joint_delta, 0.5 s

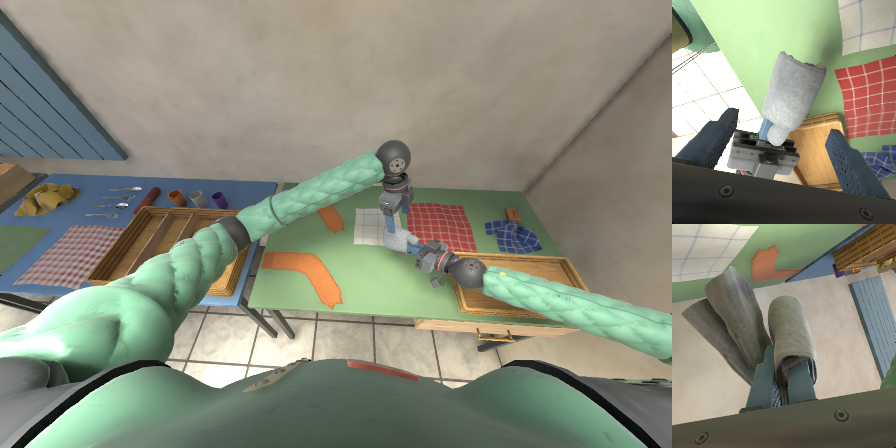R joints 6 71 -50 129 -48 -10 -74, 550 -237 1025, 67 68 -29, -67 73 16, 8. L joints 51 10 -64 107 68 -101 138, 576 -200 1121, -19 -25 -95, 80 -60 0, 85. Torso joints 916. Base. Head 0 52. Camera 137 -7 1668, 61 0 -79, 0 -100 0

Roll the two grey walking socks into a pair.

R491497495503402455404498 B500500500
